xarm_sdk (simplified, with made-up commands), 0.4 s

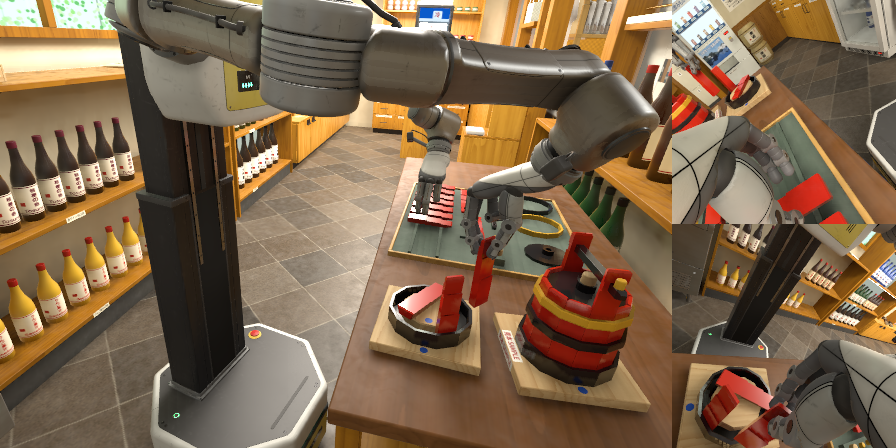R 641 -151 986, 3 -1 -100, -87 49 -3, 5, tips 17 40 134, 26 62 135, 6 61 135, -11 46 60. L 459 271 863, 0 -1 -100, -13 99 -1, 37, tips 14 -24 134, 26 -77 135, 7 -78 135, -11 -43 72. Base. Camera 642 -735 1267, -36 83 -43, 91 42 4
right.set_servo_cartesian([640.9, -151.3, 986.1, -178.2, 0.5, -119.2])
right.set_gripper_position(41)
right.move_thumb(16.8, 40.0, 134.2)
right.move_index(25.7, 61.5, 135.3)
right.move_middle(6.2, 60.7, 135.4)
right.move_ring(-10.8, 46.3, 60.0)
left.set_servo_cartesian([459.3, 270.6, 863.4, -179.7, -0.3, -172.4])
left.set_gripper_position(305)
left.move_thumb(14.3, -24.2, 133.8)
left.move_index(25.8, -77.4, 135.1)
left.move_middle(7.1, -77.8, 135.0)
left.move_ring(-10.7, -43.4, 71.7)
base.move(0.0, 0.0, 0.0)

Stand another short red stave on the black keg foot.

right.set_servo_cartesian([630.6, -167.8, 968.8, -178.1, -0.3, -113.2])
right.set_gripper_position(0)
right.move_thumb(15.8, 56.0, 129.2)
right.move_index(24.2, 53.6, 132.4)
right.move_middle(6.1, 51.8, 130.6)
right.move_ring(-10.7, 45.5, 60.6)
left.set_servo_cartesian([459.7, 270.1, 863.7, -179.7, -0.3, -172.3])
left.set_gripper_position(306)
left.move_thumb(14.6, -24.1, 133.8)
left.move_index(25.6, -77.5, 135.0)
left.move_middle(7.1, -77.9, 134.9)
left.move_ring(-10.7, -43.4, 71.8)
